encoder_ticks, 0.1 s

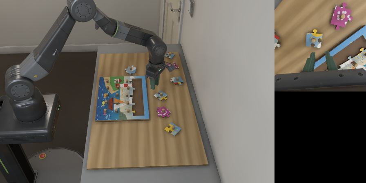R joints -15 52 65 0 62 52, 662 99 93, 0 0 -100, -59 -80 0, 27. Torso joints 506. Base. Camera 521 -913 975, 4 74 -67, 100 -6 -1
1872,2643,2792,2048,2758,2638,27,506,0,0,2048

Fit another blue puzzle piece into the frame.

1846,2716,2642,2047,2835,2551,27,506,0,0,2048
